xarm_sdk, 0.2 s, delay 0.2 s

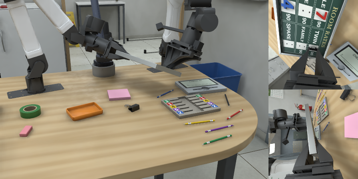R 222 6 133, 70 65 -29, 3 -43 -90, 13. L 321 114 113, -2 -42 -91, -26 88 -40, 24. Camera 1079 -422 401, -82 43 -38, 47 88 0
right.set_servo_cartesian([221.8, 6.2, 133.2, -107.6, -18.9, -41.3])
right.set_gripper_position(151)
left.set_servo_cartesian([320.5, 113.6, 113.1, -156.4, -6.9, -166.7])
left.set_gripper_position(271)

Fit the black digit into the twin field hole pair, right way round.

right.set_servo_cartesian([221.8, 5.9, 133.3, -105.9, -18.7, -41.2])
right.set_gripper_position(37)
left.set_servo_cartesian([320.4, 112.6, 110.3, -156.7, -7.3, -166.7])
left.set_gripper_position(230)
